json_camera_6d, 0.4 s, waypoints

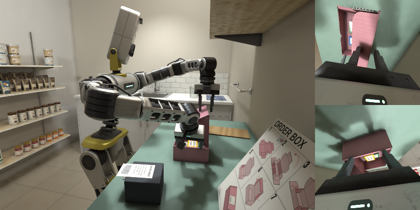R 138 170 766, 15 67 73, -97 -6 25, 83. L 229 19 852, 0 98 20, 97 5 -25, 40. Base. Camera 405, 0 -98 -20
{"right": {"position": [0.138, 0.170, 0.766], "rotation": [-0.217, 0.739, -0.638, -0.965, -0.065, 0.253], "gripper": 0.083}, "left": {"position": [0.229, 0.019, 0.852], "rotation": [0.259, -0.193, 0.946, 0.966, 0.052, -0.254], "gripper": 0.040}, "base": [0.000, 0.000, 0.000]}

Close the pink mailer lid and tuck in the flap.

{"right": {"position": [0.144, 0.172, 0.761], "rotation": [-0.165, 0.739, -0.653, -0.979, -0.042, 0.200], "gripper": 0.084}, "left": {"position": [0.213, 0.028, 0.858], "rotation": [0.201, -0.196, 0.960, 0.980, 0.035, -0.198], "gripper": 0.039}, "base": [0.000, 0.000, 0.000]}
